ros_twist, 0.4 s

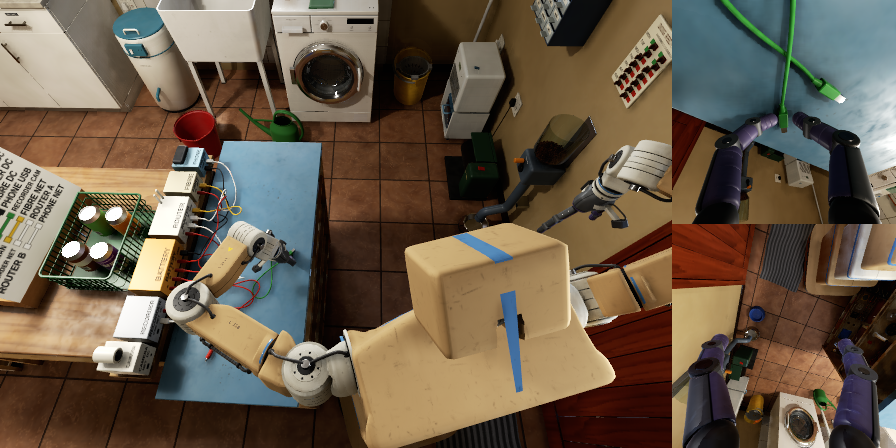R 228 -440 265, 0 0 -100, 0 100 0, 126, tips 0 -74 146, 0 74 147. L 441 306 24, 26 -18 -95, 84 53 13, 17, tips 0 18 145, 0 -15 146. Base. Camera -54 227 1077, 47 -9 -88, -24 -97 -3

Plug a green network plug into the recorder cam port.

right_twist: {linear: {x: -0.001, y: 0.001, z: 0.000}, angular: {x: 0.00, y: 0.00, z: 0.00}}
right_gripper: {position: 0.126}
right_thumb: {thumb_x: 0.000, thumb_y: 0.000, thumb_z: 0.000}
right_index: {index_x: 0.000, index_y: 0.000, index_z: 0.000}
left_twist: {linear: {x: 0.001, y: -0.002, z: -0.012}, angular: {x: 0.01, y: -0.01, z: 0.00}}
left_gripper: {position: 0.019}
left_thumb: {thumb_x: 0.000, thumb_y: -0.004, thumb_z: 0.002}
left_index: {index_x: 0.000, index_y: -0.001, index_z: 0.003}
cmd_vel: {linear: {x: 0.000, y: 0.000}, angular: {z: 0.000}}
